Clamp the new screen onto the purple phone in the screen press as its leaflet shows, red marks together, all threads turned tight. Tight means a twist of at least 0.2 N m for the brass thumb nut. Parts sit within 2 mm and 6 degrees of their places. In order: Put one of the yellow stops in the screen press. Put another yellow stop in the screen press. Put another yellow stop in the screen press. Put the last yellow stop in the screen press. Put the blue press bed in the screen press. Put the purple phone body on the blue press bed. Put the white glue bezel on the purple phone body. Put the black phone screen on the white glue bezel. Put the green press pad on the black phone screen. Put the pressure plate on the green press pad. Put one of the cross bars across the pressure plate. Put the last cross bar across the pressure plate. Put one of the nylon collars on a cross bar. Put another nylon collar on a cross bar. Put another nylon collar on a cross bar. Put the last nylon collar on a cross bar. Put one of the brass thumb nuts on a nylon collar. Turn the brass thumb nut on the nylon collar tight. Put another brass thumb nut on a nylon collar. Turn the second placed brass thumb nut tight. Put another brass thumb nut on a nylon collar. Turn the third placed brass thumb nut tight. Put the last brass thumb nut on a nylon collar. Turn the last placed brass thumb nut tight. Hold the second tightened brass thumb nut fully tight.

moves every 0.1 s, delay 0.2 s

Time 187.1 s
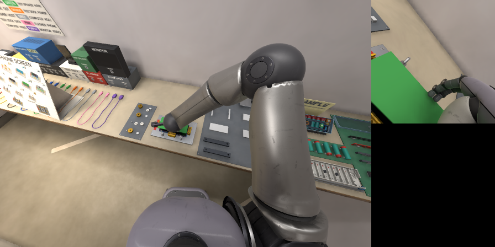C558 R491632330500600501526499597054t511507605i520572606m506575605r492536547e533531292 E502558

R500501499500502500500
R500505499
R499509499501502500500
R499512499
R499513500
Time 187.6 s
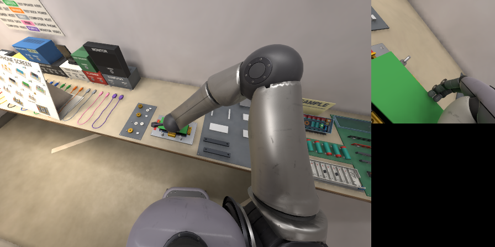C558 R492633330500600501527499596054t511507605i520572606m506575605r492536547e533532293 E502558

R500513500
R500512500
R500509499
hold
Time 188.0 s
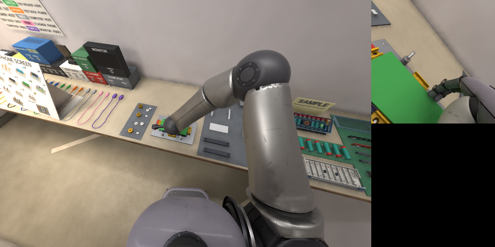C558 R491637330500600501528499596054t511507605i520572606m506575605r492536547e531535294 E502558

hold
hold
hold
hold
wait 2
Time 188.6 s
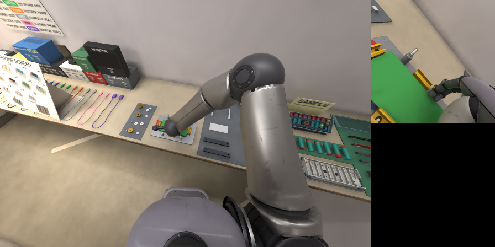C558 R491639330500600501528499596054t511507605i520572606m506575606r492536547e530536295 E502558

hold
Rt503527495i499486498m499486497
Rt502514499i499494500m499493499r500499503
Rt502498500i500504500m499501500r500498507
Rt501493500i500507500m500504500r500499506
Rt501491500i500508500m500505500r500500505
Rt500494500i500504500m500504500r500500503
Rm500501500
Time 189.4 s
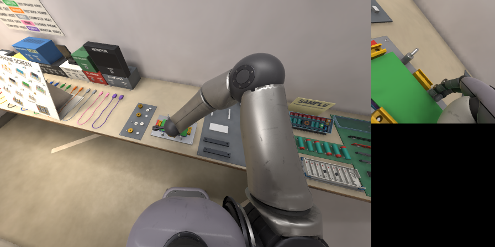C558 R491639330500600501528499596061t512503605i520577606m505577605r492534553e530536295 E502558

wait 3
R501486500
R506474502499501499500t500503500i500498500m500496500
R519470507499502499500t500510500i500490500m500488500
R533475513499504500500t500510500i500490500m500488500
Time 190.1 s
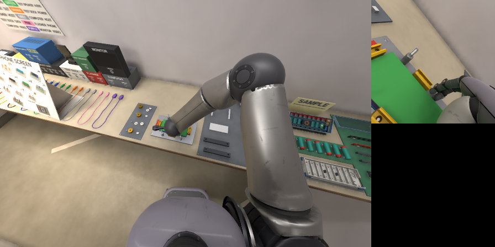C558 R492638330500600501528499596067t512499605i520580606m505579606r492534556e530536295 E502558

R545485518500506500500t500509500i500490500m500495500e536490494
R551493521500507500500t500502500i500497500m500497500e537496496
R553498522500507500500t500502500i500497500
R554500522500507500500m500498499
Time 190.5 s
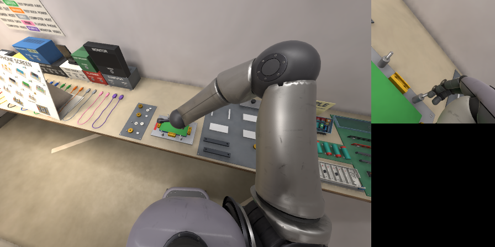C558 R500630334500600501532499595047t513509605i520569606m505568606r492534556e538530292 E502558

R554500522500507500500t501511499i500494499m500494499r500500498
R554500522500507499500t500502500i500498500m500499500r500500499
R554500522500507499500i500501500m500501501r500500501
R554500522501507500500m500503500r500500501
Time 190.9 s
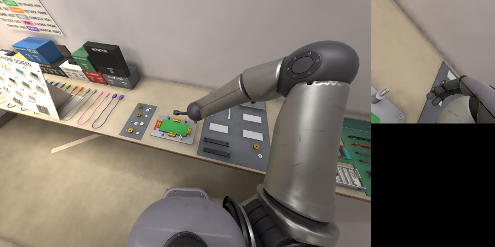C558 R517630341500600500539500592040t513513605i520565606m505565605r492534555e549530290 E502558

R554500522501507500500
R554500522500507500500
R554499522500508500500
R554500522500508500500
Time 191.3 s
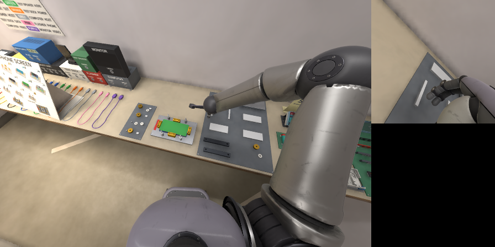C558 R534630348500600501546499589041t513513605i520566606m505566605r492534556e558531288 E502558

R554500522500507500500
R554500522500507499500
R554499522500507499500
R553499522500507500500
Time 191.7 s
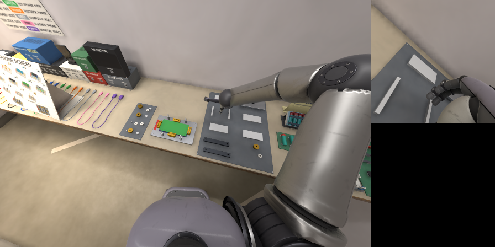C558 R552630355500600500553500585041t513513605i520566606m505567605r492534555e565533287 E502558

R554499522500507500500
R553500522500507500500
R554500522501507500500
R554500522501507499500
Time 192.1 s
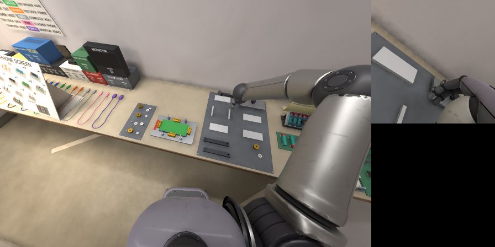C558 R569630362500600500559500580041t513513605i520566606m505567605r492534555e570538287 E502558

R554499522500507499500
R553499521500507499500
R548499519500507500500
R541499516501506500500
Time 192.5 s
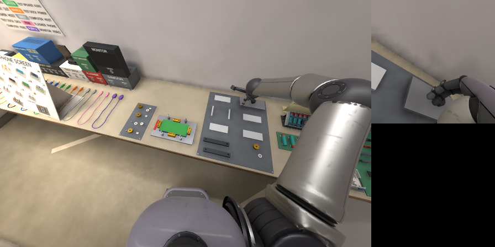C558 R587631369500600500565500576041t513512605i520566606m505567605r492534555e574545288 E502558

R527499510
R514499505
R505499501
hold
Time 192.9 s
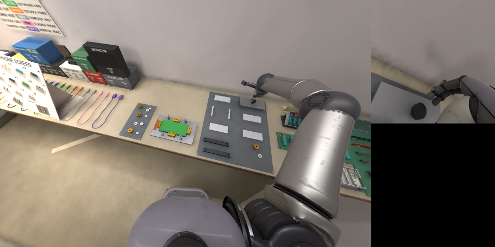C558 R600631374500600500570500571041t513512605i520566606m505567605r492534555e577554290 E502558

hold
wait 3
R498498500
hold
hold
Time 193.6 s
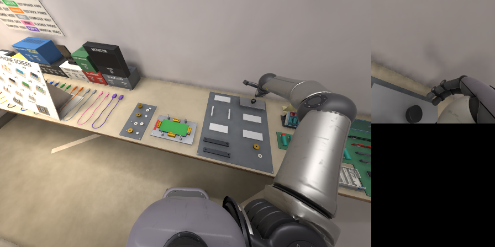C558 R602631375500600500571500571041t513512605i520566606m505567605r492534555e577555290 E502558

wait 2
R499502500
R500507501
R500513501
R499517501t500505500i500496500m500496501
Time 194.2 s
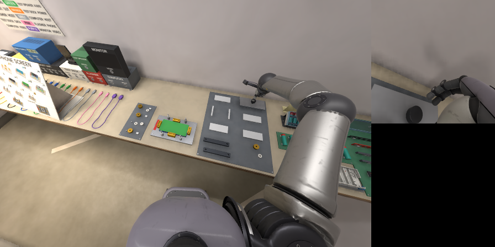C558 R602631375500600500571500571041t513512605i520566606m505567605r492534555e577555290 E502558

R499517500500500500500t500506500i500495500
R499515499t500506500i500494500m500495500
R499509499t500506500i500494500m500494500
Rt500505500i500494500m500494500
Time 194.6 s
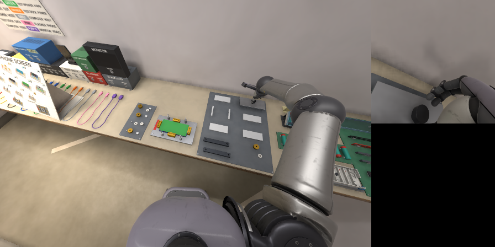C558 R602636376500600500571500571035t513516605i520563606m505564606r492534555e576559291 E502558

Rt500506500i500494500m500494500
Rt500506500i500494500m500494500
Rt500500499m500494500
Rt501512496i499494498m500494497r500500499
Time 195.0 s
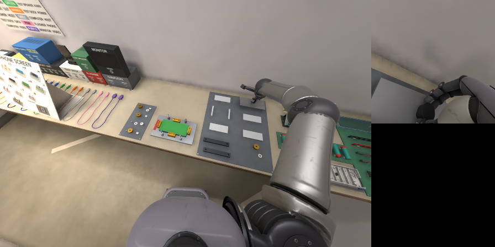C558 R602638376500600500571500571023t513521605i520556606m505557606r492534555e575561292 E502558

Rt502524491i498489496m499490495r500500497
Rt504533486i498486494m499487493
hold
Ri498485495m500486494r500500498
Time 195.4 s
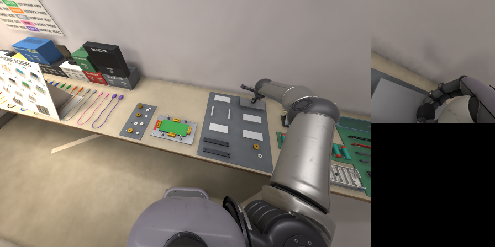C558 R602638376500600500571500571019t512523604i520554605m505555605r492534554e575561292 E502558

R499491499r500500498
R499478499r500500498
R490467496
R474463490i497484494m500485493r500500498
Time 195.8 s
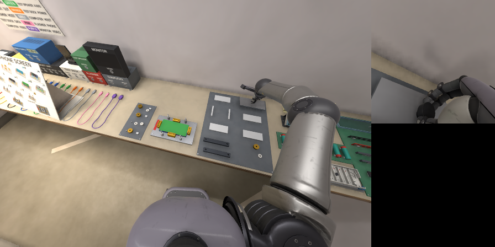C558 R602638376500600500571500571018t513524604i521554606m505555605r492534551e575560292 E502558

R456469483
R443479478
R436487475r500501498
R433493473
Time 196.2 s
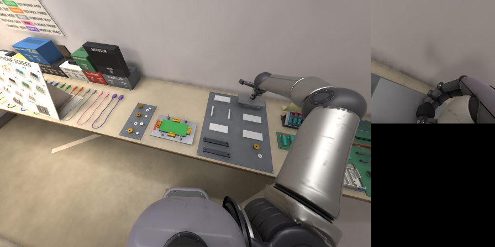C558 R594628373500600500571500571017t513524604i522553606m506555605r492534549e576551289 E502558

R432495473
R432495473
R432495473t504530487i496484494r500501499
R432495473
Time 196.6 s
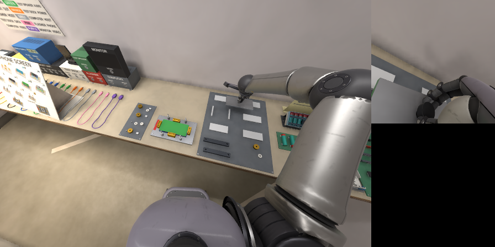C558 R573626365500600500571500571017t513524604i522553606m506555605r492535547e570539288 E502558

R431496473e466482502
R432496473
R431496473
R432496473
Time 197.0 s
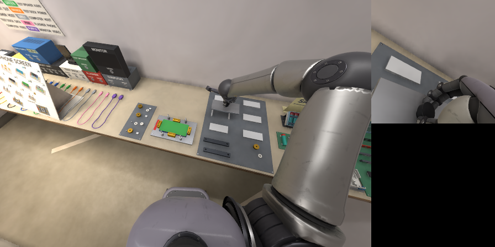C558 R551625357500600500571500571018t513524604i521553606m506555605r492536547e561532288 E502558

R432496473
R432496473
R431497473
R431497473
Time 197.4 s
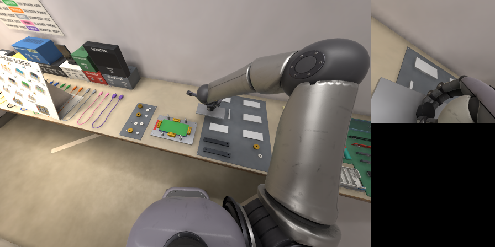C558 R530624350500600500571500571018t513524604i521553606m506555605r492536547e549529289 E502558

R431498473
R432498473
R432499474
R433501474
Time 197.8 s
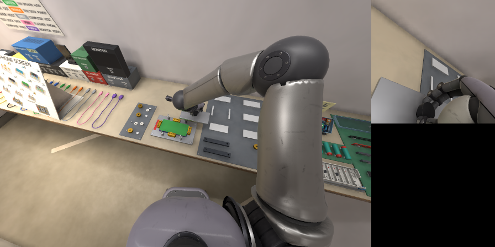C558 R508623342500600500571500571018t513524604i521553606m506555605r492536547e537528290 E502558

R441507477
R457517482e471520506
R474519489e484520508
R488514494e493516508
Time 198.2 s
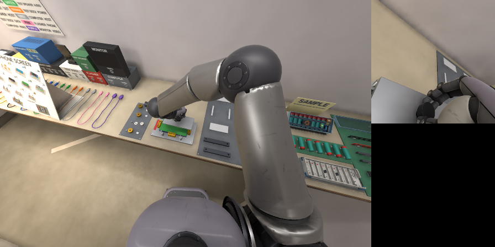C558 R488625334500600500571500571018t513524604i521553606m506555605r492536547e523531290 E502558

hold
hold
hold
hold
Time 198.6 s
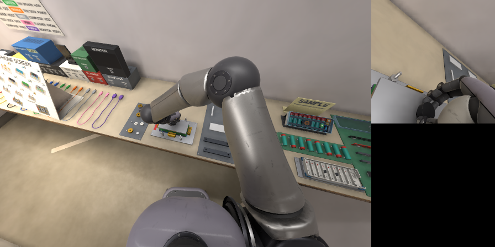C558 R483629332500600500571500571018t513524604i521553606m506555605r492536547e519536292 E502558

hold
hold
R501499499
Rt505530487i496483493
R501499500
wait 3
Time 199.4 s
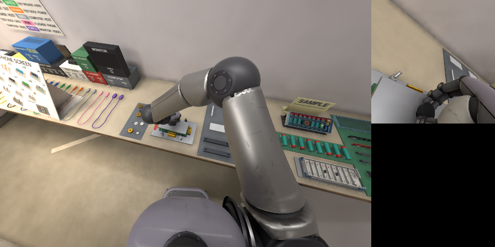C558 R484630332500600500571500571018t514524604i521554606m506555605r492536547e519537293 E502558

hold
R500499499500495500500
R500500499500490500500t501530487
R501501499500490500500
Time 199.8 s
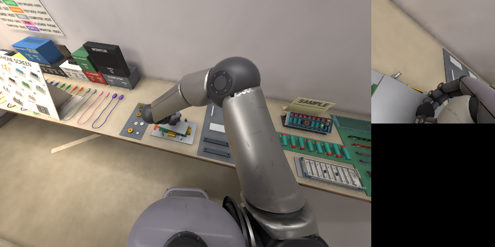C558 R484630333500600500571500571018t515524604i520554606m506554605r492536547e520537293 E502558

R500502499
R500505499
R499508499e501509505
R500510499e503512507
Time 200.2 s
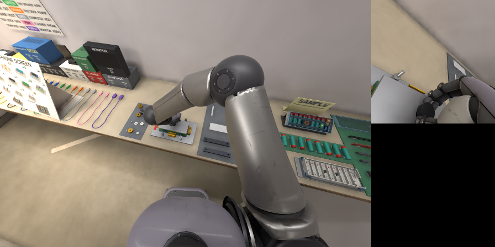C558 R484630333500600500564500577018t514524604i520553605m506554605r492536547e521536293 E502558

R500510499e505513508
hold
hold
hold
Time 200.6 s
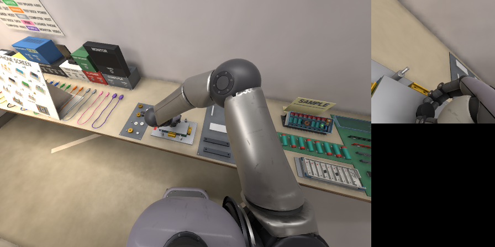C558 R484633332500600500563500577018t514524604i520553605m506554605r492536547e521539294 E502558

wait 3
R500500500t500516495i498491497m500493497
Rt500501500i500499500m500499500
Rt500499500i500501500m500501500
Rt500498500i500503500m500503500
Rt500497500i500504500m500504500
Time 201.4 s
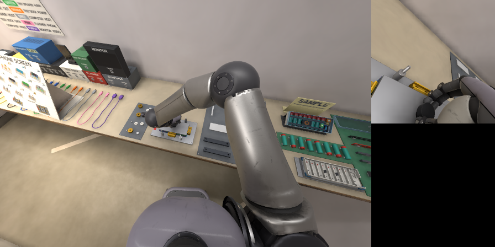C558 R484634333500600500564500577020t514522605i520554606m506555605r492536547e522540295 E502558

Rt500493500i500508500m500508500r500499502
Rt499493500i500508500r500499504
Rt499496500r500500505
Rt499499500r500499505
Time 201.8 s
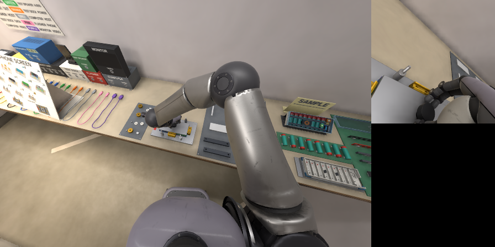C558 R484634333500600500564500577031t514517605i521561606m506561605r492535548e522540295 E502558

Rr500499504
Rr500499503
Rr500500502
Ri499499500
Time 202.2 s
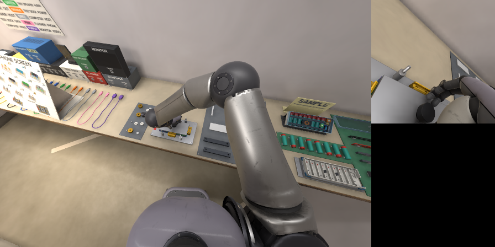C558 R484634333500600500564500577037t513514605i520565606m506564605r492534554e522540295 E502558

Rr500500501
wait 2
R500489499
R499480499
R499479499
hold
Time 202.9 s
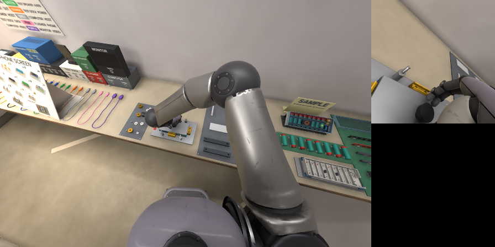C558 R484633333500600500564500577037t513514605i520564606m506564605r492534555e522540295 E502558

hold
hold
hold
hold
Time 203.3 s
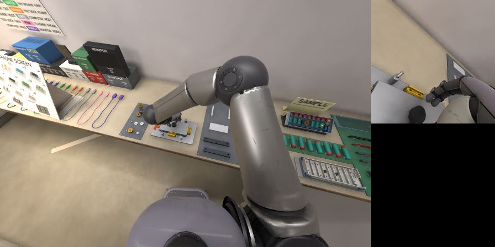C558 R484629333500600500564500577037t513514605i520564606m506564605r492534555e523537294 E502558

B499506497
B497517493
B495530487
B493542483
B491552478
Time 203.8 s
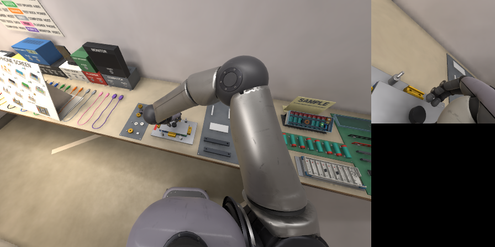C558 R483629332500600500564500577037t513514605i520564606m506564605r492534555e522537294 E502558

B490559475
B490563473
B490566472
R500500500 B490566471
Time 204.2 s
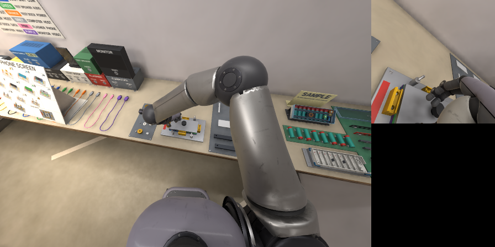C558 R483629333500600500563500577037t513514605i520564606m506564605r492534555e523537294 E502558

B490564472
B491558475
B492551479
B493541483
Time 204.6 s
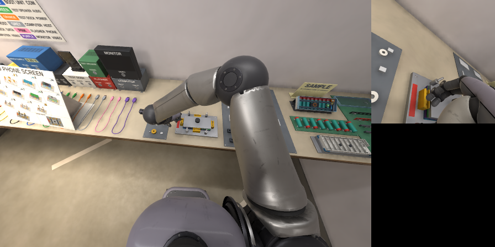C558 R484629333500600500564500577037t513514605i520564606m506564605r492534555e524537294 E502558

B495530487
B497517492
hold
hold
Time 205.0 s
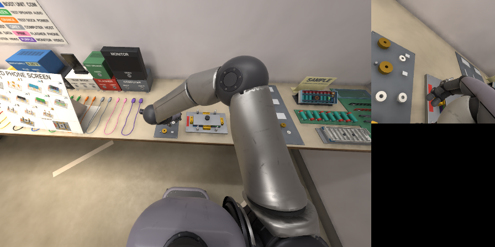C558 R484629333500600500564500577037t513514605i520564606m506564605r492534555e525537294 E502558

hold
hold
hold
hold
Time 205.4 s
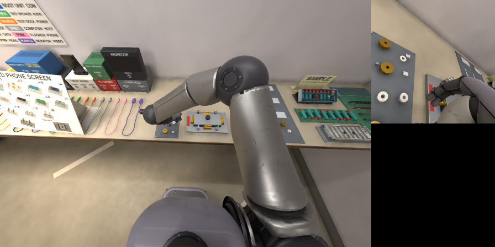C558 R484629333500600500564500577037t513514605i520564606m506564605r492534555e523537294 E502558

hold
R515500498500497500500t499501500m500499500
R530500496500494500500
R549500495500491500500
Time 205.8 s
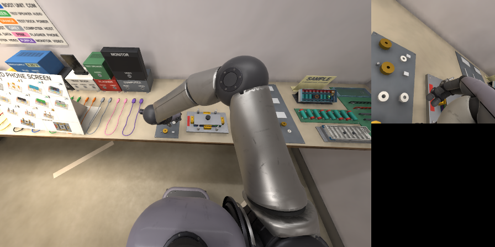C558 R484629333500600500564500577037t513514605i520564606m506564605r492534555e523537294 E502558

R561500493500488500500
R568500492500487500500
R571500491500486500500
R571500491500486500500
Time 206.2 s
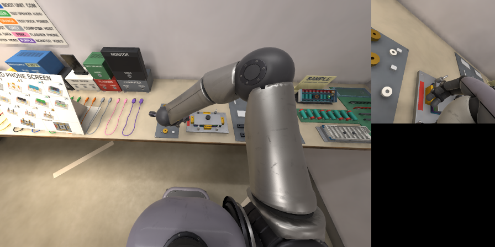C558 R496629332500600500557500582035t512515605i520564606m506563605r492534555e533532293 E502558

R571501491500486500500
R570501491500486500500
R570501491499486500500
R570501491499486500500
